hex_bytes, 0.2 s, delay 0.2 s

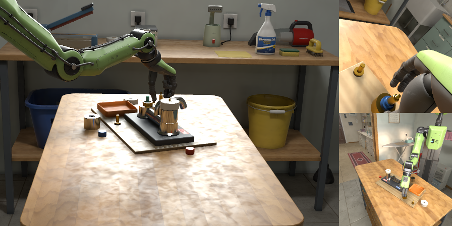R -12 484 1827, 1 100 -1, 72 0 70, 42, tips 15 19 124, 24 76 125, 6 76 125, -10 40 65. Base. Camera 547, 1 28 96, 100 -4 0

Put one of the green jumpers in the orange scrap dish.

74D6B77057F98098A3CFE8068397F47FA7D37FA8027D37F4800800800800800800
